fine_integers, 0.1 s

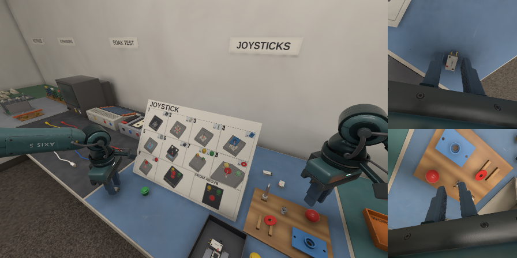R 357 -299 132, -1 0 -100, -30 95 1, 21. L 478 278 24, 0 1 -100, -100 0 0, 30. Base. Camera 119 0 473, 86 0 -51, 0 -100 0
35679,-29915,13210,4795,-30991,-78,2060,47845,27830,2363,-22084,22184,135,3015,0,0,0

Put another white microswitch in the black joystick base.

35676,-29921,13199,4797,-30989,-80,2060,47843,27829,1663,-22044,22208,138,3015,-15,-6,0
